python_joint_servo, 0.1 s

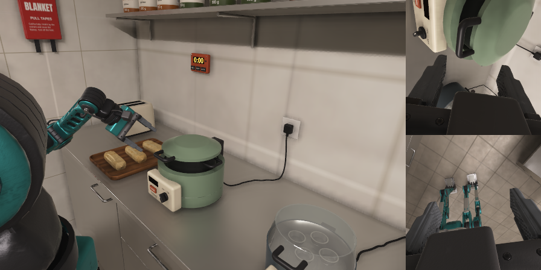R joints 142 28 -126 68 -47 101 -150, 483 -226 374, 0 0 -100, 0 -100 0, 94. L joints 145 100 -108 128 -114 100 -30, 368 483 291, 60 38 -70, 51 50 70, 70. Torso joints 232. Camera 584 -316 628, -2 93 -37, 100 4 2
right.servo_j([2.482, 0.492, -2.202, 1.193, -0.819, 1.771, -2.621])
right.gripper.move(0.094)
left.servo_j([2.529, 1.741, -1.877, 2.239, -1.985, 1.739, -0.520])
left.gripper.move(0.070)
torso.move(0.232)

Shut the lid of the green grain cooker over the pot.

finish()
